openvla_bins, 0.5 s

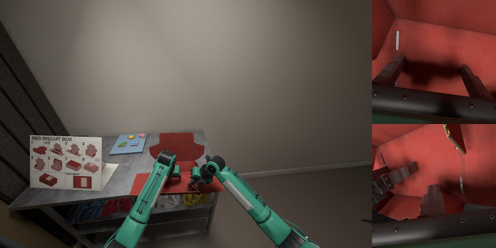R 30 327 691, -51 65 56, 86 43 29, 0. L -93 333 738, 0 77 63, 100 -1 2, 99. Base. Camera 1545, 0 -85 -52

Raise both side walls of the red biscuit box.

167 64 121 144 161 89 1 128 128 128 128 128 128 233 128 128 128
